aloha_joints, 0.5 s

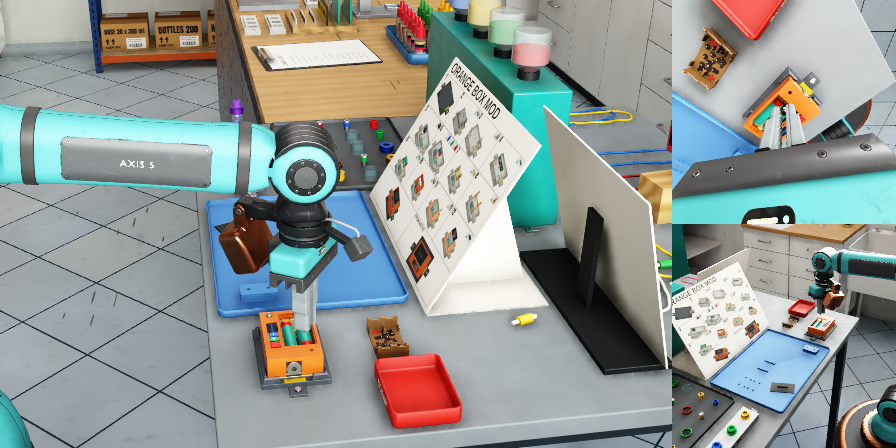R joints 2 -20 116 0 84 -152, 451 -10 80, 0 1 -100, -50 -87 -1, 8. Camera 354 -1066 756, 11 89 -45, 99 -12 1
[0.029, -0.350, 2.020, 0.007, 1.468, -2.648, 0.07]

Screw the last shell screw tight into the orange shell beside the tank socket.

[0.074, -0.336, 2.027, 0.007, 1.449, -2.935, 0.00]
